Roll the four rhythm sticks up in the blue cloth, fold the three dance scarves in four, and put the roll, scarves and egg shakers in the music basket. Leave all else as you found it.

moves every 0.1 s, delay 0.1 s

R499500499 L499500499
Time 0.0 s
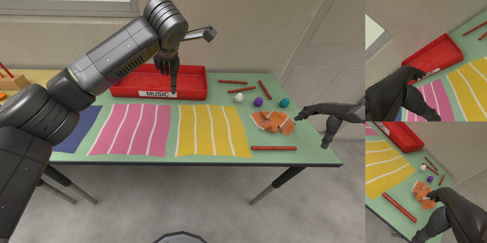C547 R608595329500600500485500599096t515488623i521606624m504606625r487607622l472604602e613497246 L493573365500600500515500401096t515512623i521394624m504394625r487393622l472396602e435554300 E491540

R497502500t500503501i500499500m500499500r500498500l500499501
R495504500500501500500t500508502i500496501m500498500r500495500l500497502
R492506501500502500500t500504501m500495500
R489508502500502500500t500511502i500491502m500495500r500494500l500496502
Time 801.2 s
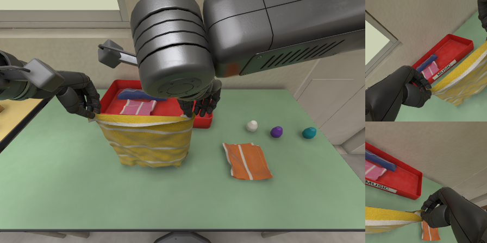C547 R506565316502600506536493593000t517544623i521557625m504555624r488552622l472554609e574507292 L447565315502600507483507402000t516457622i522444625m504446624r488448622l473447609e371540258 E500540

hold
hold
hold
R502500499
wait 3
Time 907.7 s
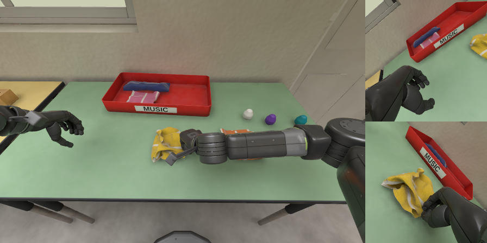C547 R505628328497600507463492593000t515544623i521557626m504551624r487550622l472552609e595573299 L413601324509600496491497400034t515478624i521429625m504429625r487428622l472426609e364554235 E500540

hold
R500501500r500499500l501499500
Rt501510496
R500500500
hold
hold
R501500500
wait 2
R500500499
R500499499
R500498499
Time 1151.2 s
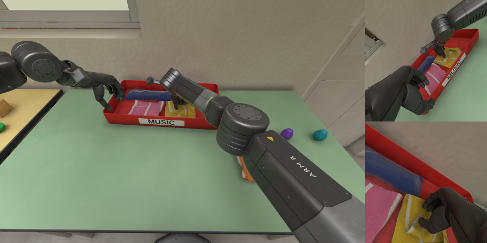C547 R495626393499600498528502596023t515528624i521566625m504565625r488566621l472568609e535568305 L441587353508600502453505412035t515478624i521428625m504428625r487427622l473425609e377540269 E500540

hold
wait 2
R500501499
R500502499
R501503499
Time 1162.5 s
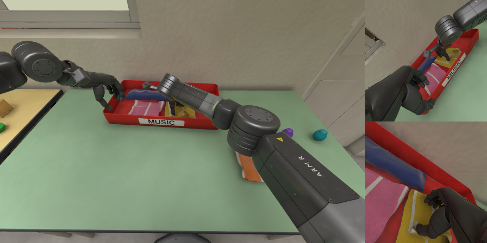C547 R493627387499600499527502596057t515512624i521584625m504585625r488584622l473586609e542571307 L441588353508600502453505412035t515478624i521428625m504428625r487427622l473425609e377540269 E500540

R500503495500500500500t500489500i500507500m500507501r500506500l500504499
Rt500490500i500507500l500504499
Rm500506501l500504499
Ri500501500
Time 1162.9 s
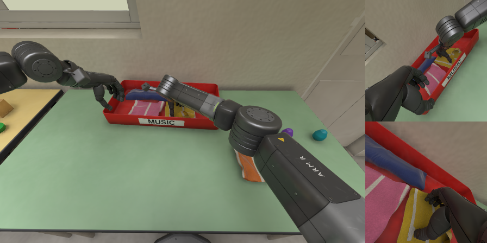C547 R492627386500600499527501596078t515499624i521593626m504590625r488591622l472592608e543572307 L441588353508600502453505412035t515478624i521428625m504428625r487427622l473425609e377540269 E500540

Rt500505500i500497500m500499500r500495500l500496501
Rt500513501i500494500m500497500
Rt501518501i500492501m500496500
Rt501515500i500492500m500495500r500497500l500500499
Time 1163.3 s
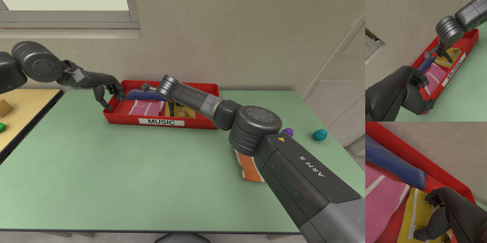C547 R492627386500600499527501596074t515501625i521591626m504590625r488588622l473587610e543572307 L441588353508600502453505412035t515478624i521428625m504428625r487427622l473425609e377540269 E500540

Rt500509500i500495500r500497500l499501499
Rt500504500i500496500m500496500r500496500l499499499
Rt500502499i500496499m500495500r500494500l499497499
Rt500501499r500494500
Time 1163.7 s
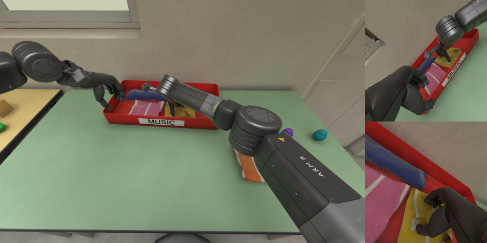C547 R492627386499600499527501596058t515512625i521585626m504586625r488584622l473582611e543571307 L441588353508600502453505412035t515478624i521428625m504428625r487427622l473425609e377540269 E500540

Rt500500499m500496500l499498498
Rt500501500i500498500m500496500r500496500l500498499
Rt500501500r500497500l500497499
Rt500501500r500497500
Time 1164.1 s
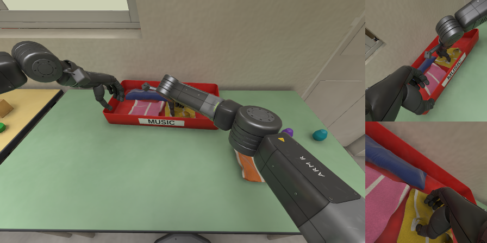C547 R492627386499600499527501596055t515512624i521581625m504582625r488578622l472579609e543572307 L441588353508600502453505412035t515478624i521428625m504428625r487427622l473425609e377540269 E500540

Rm500497500
hold
R501503498
R500503497t500497501i500503501m500502501r500505500l500503501
R500503496t500498500i500502500r500507500l500506501
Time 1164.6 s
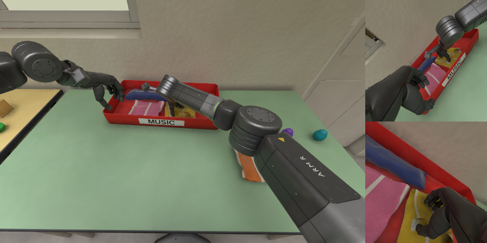C547 R492627385499600499527501596054t515512624i521582625m504581625r488576622l472578609e543572307 L441588353508600502453505412035t515478624i521428625m504428625r487427622l473425609e377540269 E500540

R500503495t500492500i500508500m500509500r500514500l500514499
R500503495t500486500i500514500m500515500r500517500l500516497
Rt500484500m500517500r500514500l500513497
Rt500486499i500510500m500515500
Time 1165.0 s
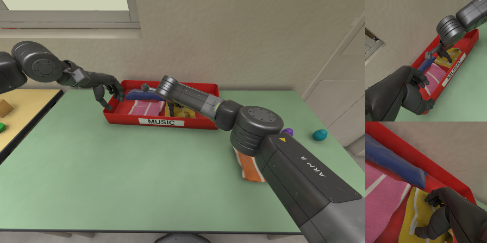C547 R492627384499600499527501596073t515503625i521592626m504590625r488592622l472593608e544572307 L441588353508600502453505412035t515478624i521428625m504428625r487427622l473425609e377540269 E500540

Rt500491498i500505499m501511499l500502499
Rt500495499m501508500
Rt500505501i500498500m500498500r500495500l500498501
R501500499500500500500t500514502i500494501m500493501
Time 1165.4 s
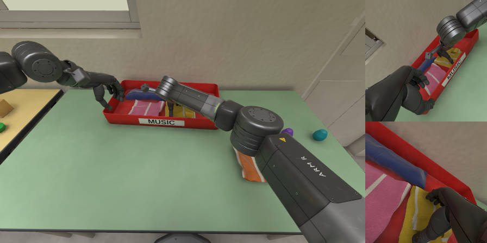C547 R492627384500600499527501596092t515492624i521599625m504600624r488595622l473595607e544572307 L441588353508600502453505412035t515478624i521428625m504428625r487427622l473425609e377540269 E500540

Rt500519503i500491502m500491501l500498501
R501499499t500515502
R501498499t500507500i500495500m500495500r500498500l500498501
R501496499t500500499i500498500
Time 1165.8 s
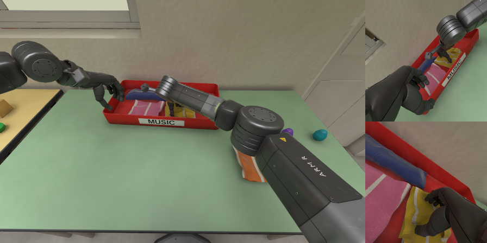C547 R492626384500600499527501596066t515510626i521590627m504591625r488591622l472593608e545572307 L441588353508600502453505412035t515478624i521428625m504428625r487427622l473425609e377540269 E500540

R501494499t500497499r500498500l500498501
R501492499500499500500t500498499i500499499m500498500r500496500l500496501
R502492500500498500500t500493499i500502499m500502500r500503500l500502499
R503492500500497500500t500497499i500503499m500499500r500501500l500501500
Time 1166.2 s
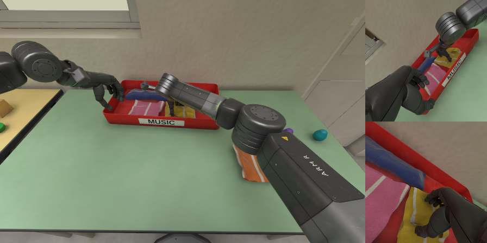C547 R492624384500600499527501596066t515508625i521589626m504590625r488588622l473589609e545571307 L441588353508600502453505412035t515478624i521428625m504428625r487427622l473425609e377540269 E500540

R505492500499496500500i500501499r500500499l500501500
R506491501499496500500t500501500i500498500m500498500r500499500l500497501
R507491502500496501500i500499500m499500500r500496500
R506492502500496501500t500506500i500497500m500498500r500495500l500496500
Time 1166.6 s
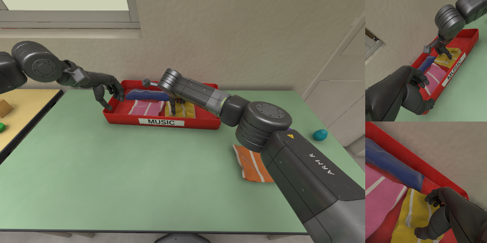C547 R494620385500600498521502598069t515505624i521590625m504589625r488589622l472589609e549569308 L441588353508600502453505412035t515478624i521428625m504428625r487427622l473425609e377540269 E500540

R507494501500497500500t500501500r500499500l500499500
R507495501500497500500t500504500i500494500m500495500r500496500l500496500
R507497502500496500500t500504500i500494500m500495500
R508497503500496500500i500494500m500495500r500495500l500495500
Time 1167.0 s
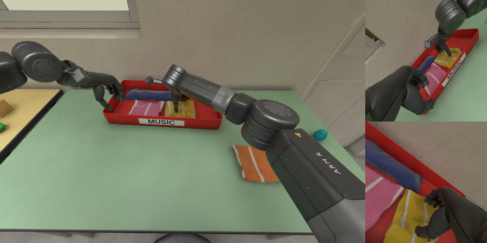C547 R496618386500600498516502599061t515509625i521584625m504585625r488584622l472584609e552568309 L441588353508600502453505412035t515478624i521428625m504428625r487427622l473425609e377540269 E500540

R508497503499497500500t500504500i500495500m500495500r500496500l500498500
R508497503499497500500t500501500i500499500m500499500r500496500l500497500
R508498503500497500500t500506500i500496500m500498500r500497500
R509498503500496500500t500503500i500496500m500496500r500496500l500497500
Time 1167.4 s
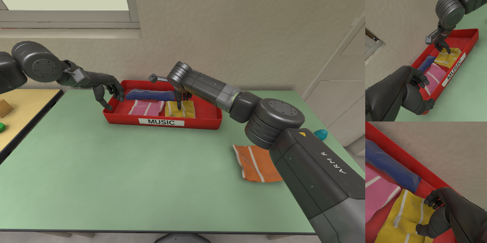C547 R499617387500600497512503599054t515512625i521580625m504582625r488580622l472581609e553568309 L441588353508600502453505412035t515478624i521428625m504428625r487427622l473425609e377540269 E500540

R509498504500496500500t500504500i500495500m500495500l500497500
R509498504500497500500t500504500i500496500m500495500r500496500l500496500
R509499504499497501500t499500500i501500500m500499500
R508500504499497501500t500505499i500498500m500499500r500497500l500498500
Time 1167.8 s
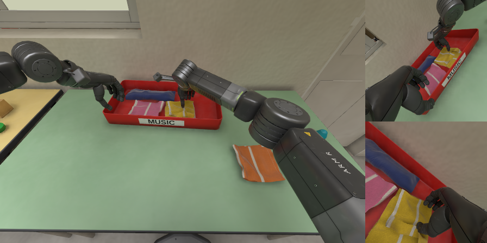C547 R502616389500600497507503600044t515517625i521575625m504577625r488576622l472577609e556567309 L441588353508600502453505412035t515478624i521428625m504428625r487427622l473425609e377540269 E500540

R507500503500498500500t500501500i500499500m500499500
R506500502500498500500t500502500i500499500m500499500r500499500l500499500
Rt500507500i500497500m500498500
Rt499500500i500501500m500501500
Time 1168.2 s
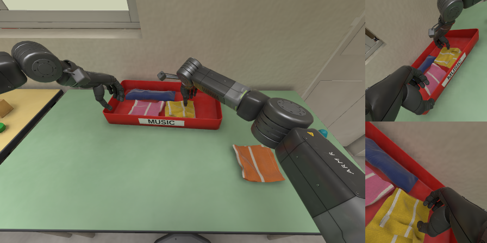C547 R505616391500600496504504600040t515520624i521574625m504575625r488573622l472576609e558567309 L441588353508600502453505412035t515478624i521428625m504428625r487427622l473425609e377540269 E500540

Rt500505499i500497500m500498500
Rt500498500i500500501m500498500
Ri500499500
hold
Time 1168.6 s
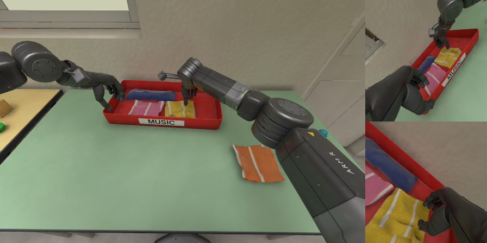C547 R505616391500600496504504600036t515522624i521573626m504573625r488573622l472576609e558567309 L441588353508600502453505412035t515478624i521428625m504428625r487427622l473425609e377540269 E500540

hold
R500503499
R500506499
R499509499
R499510499
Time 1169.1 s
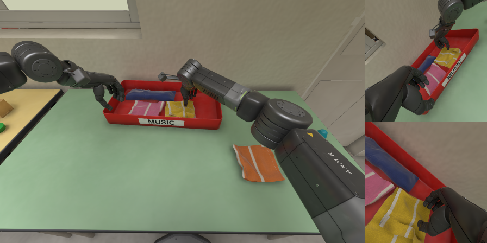C547 R505617391500600496504504600037t515521624i521573625m504573625r488573622l472576609e558568309 L441588353508600502453505412035t515478624i521428625m504428625r487427622l473425609e377540269 E500540

R499511499
R499511499
R499512499499500500500
R499511499
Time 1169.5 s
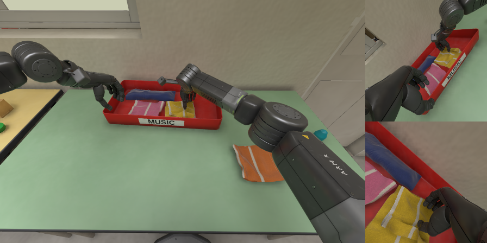C547 R504622390500600496503504600037t515521624i521573625m504573625r488573622l472576609e556570309 L441588353508600502453505412035t515478624i521428625m504428625r487427622l473425609e377540269 E500540

R499509499
R500506499
R500503499
hold
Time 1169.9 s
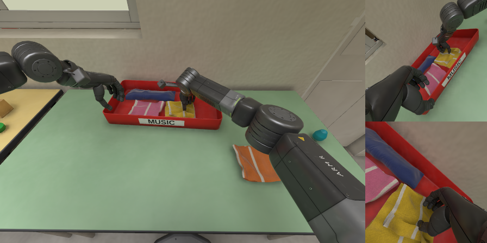C547 R503625390500600495503505600037t515521624i521573625m504573625r488573622l472576609e555572308 L441588353508600502453505412035t515478624i521428625m504428625r487427622l473425609e377540269 E500540

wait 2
R501502499
R501503499
R501504499
R501504499
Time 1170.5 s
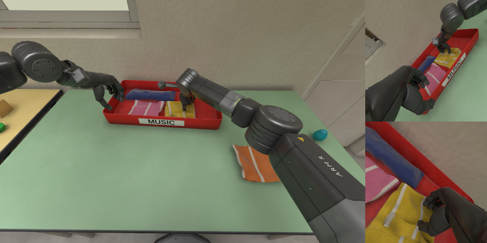C547 R503626390500600495504505600037t515521624i521573625m504573625r488573622l472576609e555572308 L441588353508600502453505412035t515478624i521428625m504428625r487427622l473425609e377540269 E500540

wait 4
R500502499
R500503499
hold
Ri500501501m500500501
R501503499
